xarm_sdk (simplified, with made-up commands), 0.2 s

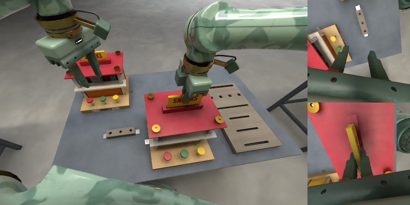R 411 -42 275, 0 -1 -100, -94 -33 0, 8. L 367 240 356, 0 0 -100, -98 22 0, 42. Base. Camera 147 14 584, 59 12 -80, 19 -98 0
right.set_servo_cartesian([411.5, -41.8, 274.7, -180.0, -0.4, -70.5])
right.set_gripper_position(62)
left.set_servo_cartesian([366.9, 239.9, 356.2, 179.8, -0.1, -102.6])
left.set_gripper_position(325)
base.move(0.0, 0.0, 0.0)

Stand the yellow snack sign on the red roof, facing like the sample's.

right.set_servo_cartesian([411.0, -41.9, 270.2, -180.0, -0.3, -70.5])
right.set_gripper_position(0)
left.set_servo_cartesian([366.9, 240.0, 356.2, 179.8, -0.1, -102.6])
base.move(0.0, 0.1, 0.0)
